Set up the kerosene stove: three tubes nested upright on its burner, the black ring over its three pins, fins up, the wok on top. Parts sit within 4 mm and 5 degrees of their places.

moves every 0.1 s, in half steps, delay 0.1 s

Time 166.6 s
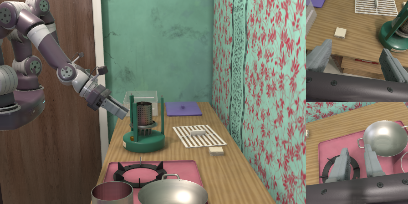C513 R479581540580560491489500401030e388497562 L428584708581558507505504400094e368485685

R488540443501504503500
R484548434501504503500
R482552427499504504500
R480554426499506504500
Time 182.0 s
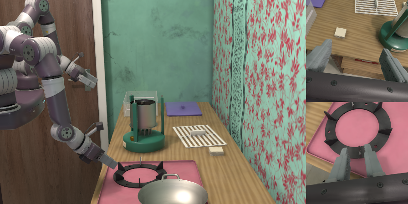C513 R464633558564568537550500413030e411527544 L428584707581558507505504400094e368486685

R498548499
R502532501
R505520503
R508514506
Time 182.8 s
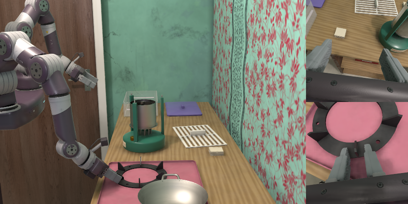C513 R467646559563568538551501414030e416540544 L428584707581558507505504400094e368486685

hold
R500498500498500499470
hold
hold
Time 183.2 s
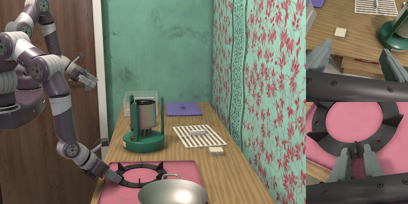C513 R467647559563568537551500414013e416540544 L428584707581558507505504400094e368486685

hold
hold
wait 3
R499498502
R501498503
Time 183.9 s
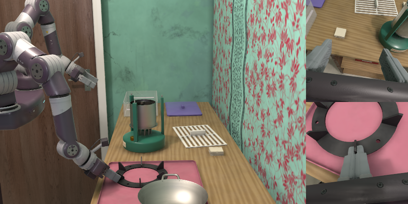C513 R467647559563568537551500414004e416540544 L428584707581558507505504400094e368486685

hold
hold
R497498501500500500500
R498494499
R498480499
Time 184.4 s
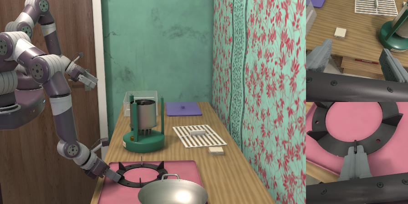C513 R467647560563568537551500414004e416540544 L428584707581558507505504400094e368486685

R498460503
R500440514
R500422524501498498500
R500410536
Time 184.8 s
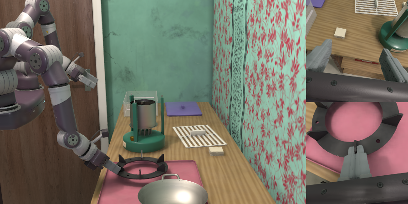C513 R467637561563569537551500414004e415532546 L428584707581558507505505400094e368486685

R501404542501496498500
R501402544
R503400546502496497500
R502400547504496498500
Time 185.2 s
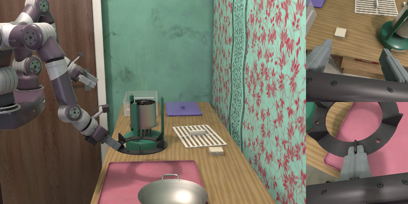C513 R468617570562569537552499415004e409514555 L428584708581558507505504400094e368486685

R500402546504496498500
R502402547502496497500
R502402547501494498500
R503402550
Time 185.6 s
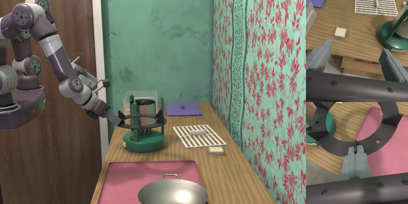C513 R468596580562569539554499416004e399498563 L428584708581558507505504400094e368486685

R502406554504496498500
R501420566504494498500
R501440578502494497500
R501462592502494497500
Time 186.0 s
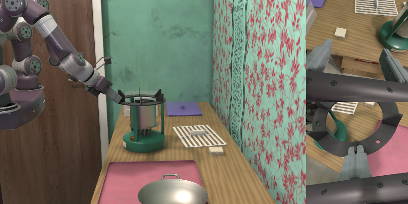C513 R468578593560569541556499417004e389487570 L428584708581558507505504400094e368486685

R501480602504494498500
R501490607504494498500
R499496605503494495500
R498498607503494495500
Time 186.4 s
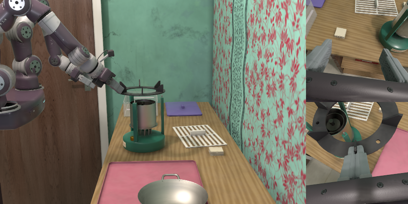C513 R469575615560568542559499419004e386486577 L428584708581558507505504400094e368486685

R497502604504494498500
R496504596
R496508584504496498500
R496508563
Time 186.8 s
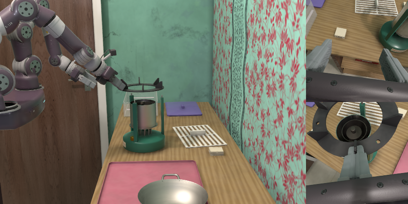C513 R468577637559568544561499421004e388491585 L428584708581558507505504400094e368486685

R496508538
R495504518
R498500503
hold
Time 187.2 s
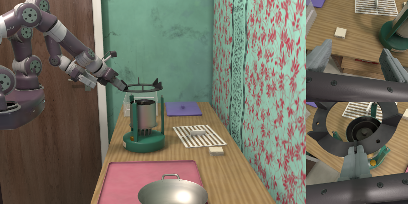C513 R467579645558567545562500421004e388497588 L428585708581558507505504400094e368486685

hold
R499496497502500497500
hold
R500498493
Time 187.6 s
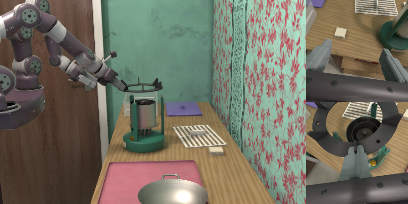C513 R467579645559567546562500421004e388497588 L428585708581558506505504400094e368486685

R503506481502500497500
R507512471504498498500
R509516465504498498500
R507522471502500497500
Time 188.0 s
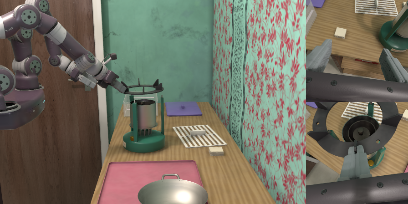C513 R468581641559565548563500422004e389498587 L428584708581558506505504400094e368486685

R503522485
R499514494
hold
hold
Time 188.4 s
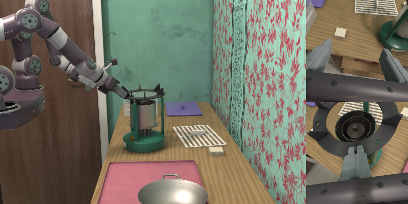C513 R469586638559565548563500422004e390502586 L428584708581558507505504400094e368486685

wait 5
R499498497
R501502498503498499500
R500506500
R498506499
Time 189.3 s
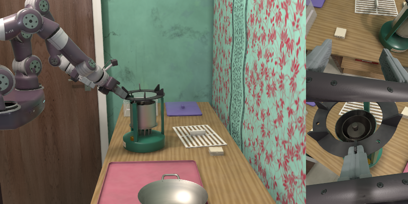C513 R469587638559565549563501423004e391502586 L428584708581558507505504400094e368486685

R498506499
R498506499
R499506497e506502502
R498506496
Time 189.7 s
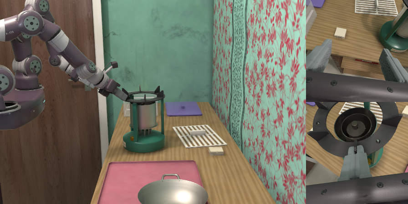C513 R470589638559564549563501422004e391504586 L428584708581558507505504400094e368486685

R497506498
R497506498
R497504498
R498498499501500498500
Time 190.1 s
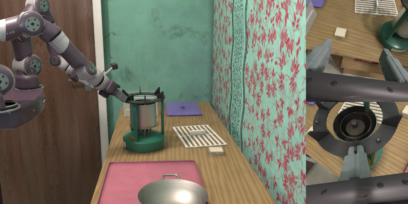C513 R470590638559564549563500422004e392504587 L428584708581558506505504400094e368485686

hold
hold
hold
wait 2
R498498499502500501519
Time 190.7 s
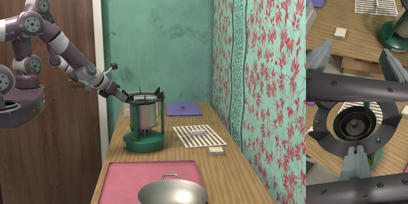C513 R470590638560564548563500422004e391505587 L428584708581558507505504400094e368485686

R498498499501500503500
hold
hold
hold
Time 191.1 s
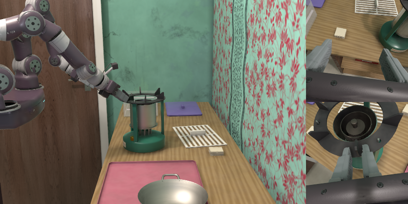C513 R470590638559565548563501422023e392504587 L428584708581558507505504400094e368485686

hold
R494480494
R490462491
R488452485
R491452477498500499507
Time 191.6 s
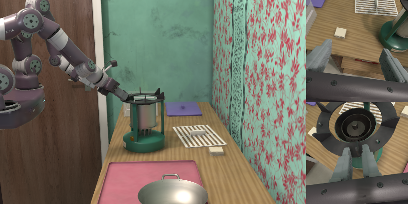C513 R469586637559565549563501422023e390501586 L428585708581558506505504400094e368485686

R504470462495500497500e493472486
R517492442493500493500
R526512421491502492500
R532526406490504491500
